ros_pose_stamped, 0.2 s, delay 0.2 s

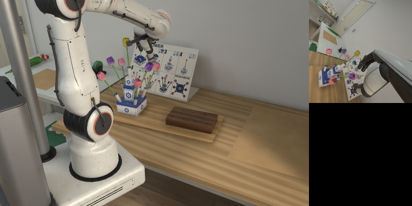R 496 303 387, 33 30 -89, 21 90 38, 59, tips 21 26 176, 33 107 178, 9 107 178, -14 57 93, -30 56 85. Base. Camera -253 -751 850, 52 70 -49, 79 -61 -2
pose: {position: {x: 0.4957, y: 0.3028, z: 0.3872}, orientation: {x: 0.136, y: 0.963, z: 0.179, w: 0.147}}
gripper: {position: 0.0594}
thumb: {thumb_x: 0.0210, thumb_y: 0.0261, thumb_z: 0.1764}
index: {index_x: 0.0334, index_y: 0.1069, index_z: 0.1779}
middle: {middle_x: 0.0094, middle_y: 0.1068, middle_z: 0.1782}
ring: {ring_x: -0.0141, ring_y: 0.0575, ring_z: 0.0933}
little: {little_x: -0.0305, little_y: 0.0557, little_z: 0.0847}
base: {forward: 0.0000, left: 0.0000, turn_left: 0.000}

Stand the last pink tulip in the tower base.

finished: true
